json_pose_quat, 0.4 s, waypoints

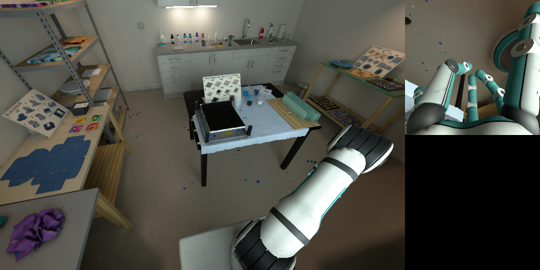R 320 -572 158, 0 0 -100, 0 100 0, 14, tips 0 -15 147, 111 -36 131, 9 12 147, -9 12 147, -113 -37 129. Base. Camera 21 164 962, 70 -16 -70, -23 -97 0
{"arm": {"position": [0.320, -0.572, 0.158], "rotation": [0.000, 0.002, -1.000, -0.001], "gripper": 0.014, "thumb": [0.000, -0.015, 0.147], "index": [0.111, -0.036, 0.131], "middle": [0.009, 0.012, 0.147], "ring": [-0.009, 0.012, 0.147], "little": [-0.113, -0.037, 0.129]}, "base": [0.000, 0.000, 0.000]}

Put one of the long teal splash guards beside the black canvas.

{"arm": {"position": [0.319, -0.572, 0.159], "gripper": 0.015, "thumb": [0.000, -0.015, 0.146], "index": [0.113, -0.037, 0.129], "middle": [0.009, 0.012, 0.146], "ring": [-0.009, 0.013, 0.147]}, "base": [0.006, -0.005, 0.000]}
